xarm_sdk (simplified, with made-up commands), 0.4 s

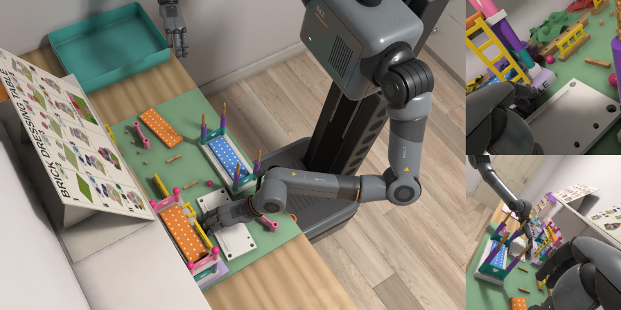R 427 -316 247, 11 33 -94, 27 90 35, 34, tips 17 21 124, 26 72 125, 6 72 125, -13 40 67. L 517 171 25, -2 -14 -99, -97 25 -2, 96, tips 11 7 123, 31 -125 113, 6 -114 124, -18 -109 121. Base. Camera 859 647 1415, -29 -41 -86, -87 49 6
right.set_servo_cartesian([427.3, -316.4, 246.6, 159.6, 0.4, 163.0])
right.set_gripper_position(300)
right.move_thumb(16.7, 21.4, 123.9)
right.move_index(25.8, 71.8, 125.0)
right.move_middle(5.6, 71.8, 125.0)
right.move_ring(-13.1, 40.1, 66.8)
left.set_servo_cartesian([517.3, 170.9, 25.4, -178.9, -7.8, -104.6])
left.set_gripper_position(850)
left.move_thumb(11.1, 6.6, 123.2)
left.move_index(31.2, -125.1, 113.5)
left.move_middle(5.6, -113.6, 124.5)
left.move_ring(-18.1, -108.8, 121.3)
base.move(0.0, 0.0, 0.0)

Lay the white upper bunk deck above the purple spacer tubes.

right.set_servo_cartesian([427.1, -316.4, 246.7, 159.6, 0.4, 163.0])
right.move_thumb(16.8, 21.3, 123.9)
right.move_index(25.8, 71.9, 125.0)
right.move_middle(5.6, 72.2, 125.0)
right.move_ring(-13.2, 40.0, 66.1)
left.set_servo_cartesian([515.9, 171.5, 27.8, -178.9, -7.6, -104.3])
left.move_thumb(11.3, 6.9, 122.4)
left.move_index(30.8, -124.7, 113.4)
left.move_middle(5.6, -114.6, 123.9)
left.move_ring(-18.1, -109.8, 120.8)
